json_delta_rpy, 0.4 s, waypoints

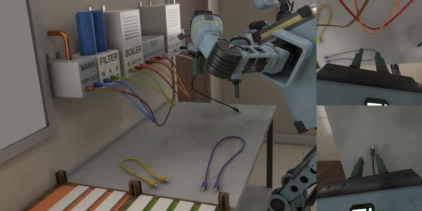R 375 -105 93, -4 -2 -100, -37 93 0, 35. L 357 349 309, 15 -2 -99, -10 -100 0, 35. Base. Camera -355 1685 613, 54 -79 -28, -83 -55 -7

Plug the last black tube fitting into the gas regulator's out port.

{"right": {"position": {"x": -9.6, "y": 10.2, "z": -31.4}, "rotation": {"roll": 1.1, "pitch": -1.6, "yaw": -10.0}}, "left": {"position": {"x": 0.1, "y": -0.1, "z": 0.0}}, "base": {"forward": -0.1, "left": 0.0, "turn_left": 0.0}}
